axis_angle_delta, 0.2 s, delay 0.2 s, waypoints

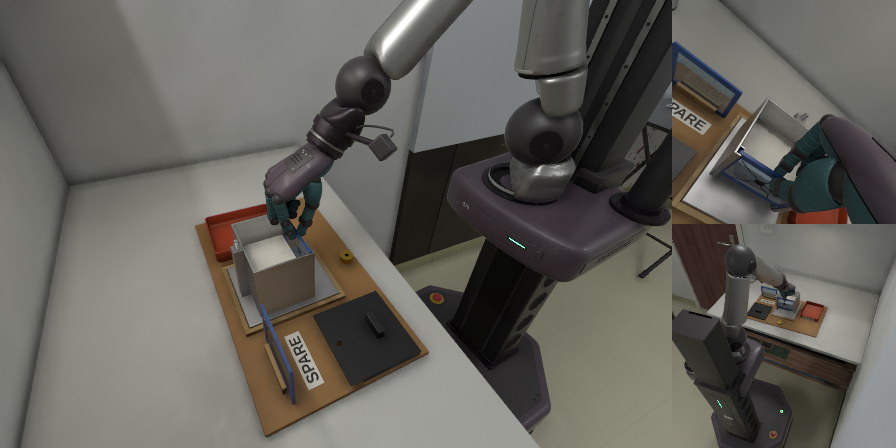R 488 -85 872, 0 -1 -100, 100 -3 0, 0, tips 15 39 125, 16 54 126, 6 43 73, -10 40 65, -21 39 59. Camera 658 313 1240, -40 -66 -63, -87 50 3

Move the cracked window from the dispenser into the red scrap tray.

position: 0.0 0.0 1.2; rotation: 0.54 -0.50 -0.68 0.7; thumb: 0.1 1.0 -0.3; index: 0.2 -1.0 -0.3; middle: 0.0 0.0 -0.4; ring: 0.0 0.0 -0.4; little: 0.1 0.1 -0.5
